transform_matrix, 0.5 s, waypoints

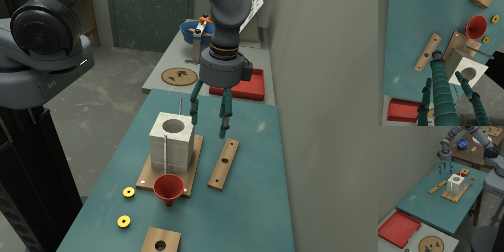R 539 99 186, -1 0 -100, -33 -94 0, 86. Base. Camera 612 -463 628, -19 75 -63, 96 28 5
matrix: 0.943 -0.334 -0.012 0.539 -0.334 -0.943 0.004 0.099 -0.013 0.000 -1.000 0.186; gripper: 0.086
base: 0.000 0.000 0.000

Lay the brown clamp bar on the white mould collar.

matrix: 0.828 -0.560 -0.001 0.597 -0.560 -0.828 -0.002 0.131 0.000 0.002 -1.000 0.098
